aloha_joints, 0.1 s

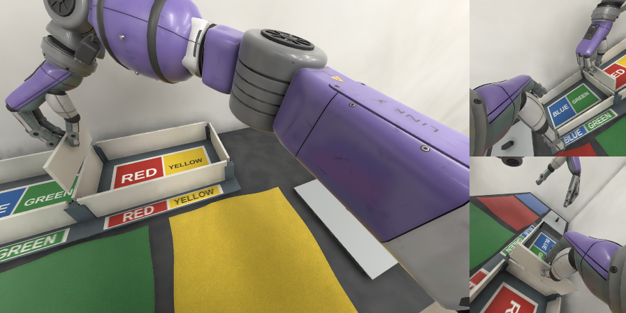R joints 135 -3 -80 49 117 -71 -43, 576 174 134, -1 7 -100, -7 100 7, 1, tips 15 39 125, 22 55 125, 4 54 125, -12 53 121. L joints 123 78 -43 112 85 -99 30, 470 360 228, 0 0 -100, -100 0 0, 96, tips 15 12 123, 21 -106 124, 4 -106 125, -12 -107 122. Torso joints 247. Base. Head -20 41. Camera 211 -29 336, 71 -26 -66, -34 -94 0
[2.154, 1.359, -0.749, 1.952, 1.487, -1.735, 0.527, 1.00, 0.015, 0.012, 0.123, 0.021, -0.106, 0.124, 0.004, -0.106, 0.125, -0.012, -0.107, 0.122, 2.352, -0.053, -1.394, 0.850, 2.037, -1.245, -0.752, 0.01, 0.015, 0.039, 0.125, 0.022, 0.055, 0.125, 0.004, 0.054, 0.125, -0.012, 0.053, 0.121, 0.247, 0.000, 0.000, 0.000, -0.350, 0.721]

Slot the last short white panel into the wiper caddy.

[2.153, 1.362, -0.749, 1.951, 1.488, -1.732, 0.525, 1.00, 0.015, 0.012, 0.123, 0.021, -0.106, 0.124, 0.004, -0.106, 0.125, -0.012, -0.107, 0.122, 2.352, -0.056, -1.395, 0.847, 2.037, -1.246, -0.752, 0.00, 0.015, 0.060, 0.116, 0.020, 0.042, 0.119, 0.005, 0.049, 0.122, -0.012, 0.051, 0.120, 0.247, 0.000, 0.017, 0.000, -0.349, 0.720]
